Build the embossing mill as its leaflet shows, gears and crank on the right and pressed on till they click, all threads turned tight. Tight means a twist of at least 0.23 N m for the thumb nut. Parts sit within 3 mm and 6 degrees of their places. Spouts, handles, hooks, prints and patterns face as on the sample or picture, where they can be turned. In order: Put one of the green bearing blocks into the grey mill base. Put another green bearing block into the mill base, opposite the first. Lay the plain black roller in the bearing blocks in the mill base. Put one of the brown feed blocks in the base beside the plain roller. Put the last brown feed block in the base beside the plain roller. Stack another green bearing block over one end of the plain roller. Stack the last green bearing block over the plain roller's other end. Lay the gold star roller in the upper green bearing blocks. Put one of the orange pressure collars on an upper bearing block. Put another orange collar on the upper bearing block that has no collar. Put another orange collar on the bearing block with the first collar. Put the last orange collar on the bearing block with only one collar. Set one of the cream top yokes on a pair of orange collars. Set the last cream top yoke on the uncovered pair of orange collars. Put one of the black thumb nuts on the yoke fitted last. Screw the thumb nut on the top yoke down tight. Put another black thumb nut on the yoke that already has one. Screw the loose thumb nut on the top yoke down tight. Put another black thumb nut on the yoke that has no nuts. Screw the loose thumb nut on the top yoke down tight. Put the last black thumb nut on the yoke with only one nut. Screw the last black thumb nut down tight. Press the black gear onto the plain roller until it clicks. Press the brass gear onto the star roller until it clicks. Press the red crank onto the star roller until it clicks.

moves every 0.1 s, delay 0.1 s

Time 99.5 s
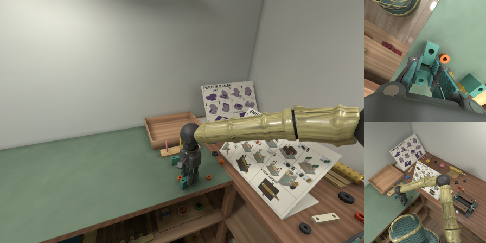C528 R510639377500600500437500578022e601537313

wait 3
R500496499
R502493498
R507489494
R514487489
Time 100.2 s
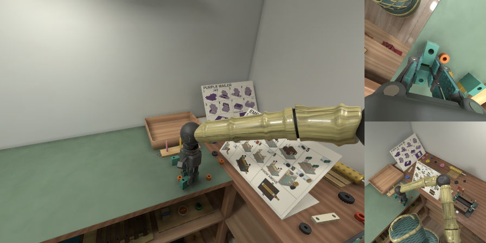C528 R510638377500600500437500578022e602536312

R524485481
R533485475
R539486470499501500500
R541487468
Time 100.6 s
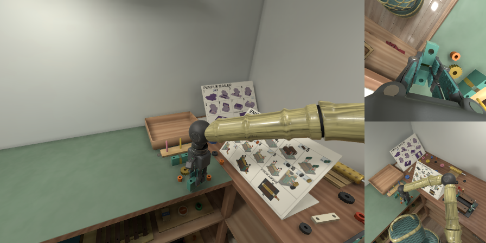C528 R520632369500600501437499578022e612531304

R542488467499502500500e537485464
R543488467499503500500
R543488467499504499500
R543489467499504499500
